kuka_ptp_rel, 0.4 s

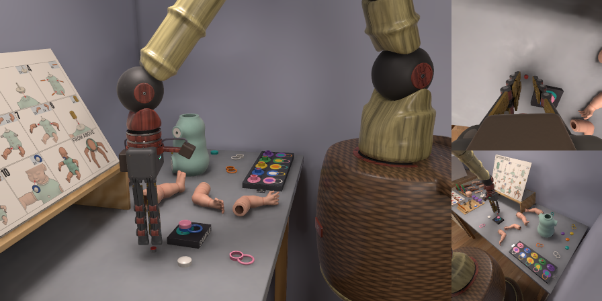R joints -18 21 34 86 0 39 22, 584 180 47, -1 -1 -100, -6 -100 1, 28. Torso joints 245. Base. Camera 460 936 437, -3 -96 -29, -100 4 -1

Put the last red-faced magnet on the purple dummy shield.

PTP_REL {A1 0.16, A2 0.69, A3 0.32, A4 -0.22, A5 0.74, A6 -0.64, A7 -0.74}
GRIP(19.3)
